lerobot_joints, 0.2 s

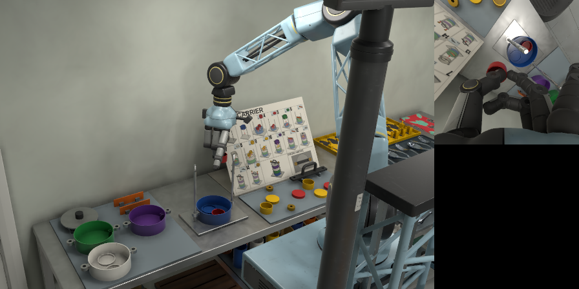R joints 42 41 48 104 -31 55 -109, 689 -54 204, -7 9 -99, -61 78 11, 0, tips 0 -13 176, 30 123 158, 0 9 177, -30 -26 119. Torso joints 554. Base. Camera -506 774 972, 74 -50 -45, -56 -83 2
{"j1.pos": 41.8, "j2.pos": 41.2, "j3.pos": 48.4, "j4.pos": 103.7, "j5.pos": -30.5, "j6.pos": 55.0, "j7.pos": -108.6, "grip.pos": 0, "thumb_x.pos": 0.0, "thumb_y.pos": -12.7, "thumb_z.pos": 176.0, "index_x.pos": 30.3, "index_y.pos": 123.0, "index_z.pos": 158.5, "middle_x.pos": 0.0, "middle_y.pos": 9.4, "middle_z.pos": 177.4, "ring_x.pos": -30.3, "ring_y.pos": -25.5, "ring_z.pos": 119.4, "t1.pos": 553.8, "forward.pos": 0.0, "left.pos": 0.0, "turn_left.pos": 0.0}

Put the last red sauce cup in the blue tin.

{"j1.pos": 39.1, "j2.pos": 42.1, "j3.pos": 48.1, "j4.pos": 105.3, "j5.pos": -30.9, "j6.pos": 53.0, "j7.pos": -106.5, "grip.pos": 0, "thumb_x.pos": 0.0, "thumb_y.pos": -8.5, "thumb_z.pos": 174.4, "index_x.pos": 30.3, "index_y.pos": 122.9, "index_z.pos": 158.6, "middle_x.pos": 0.0, "middle_y.pos": 4.1, "middle_z.pos": 175.2, "ring_x.pos": -30.3, "ring_y.pos": -25.4, "ring_z.pos": 119.6, "t1.pos": 553.7, "forward.pos": 0.1, "left.pos": 0.0, "turn_left.pos": 0.0}
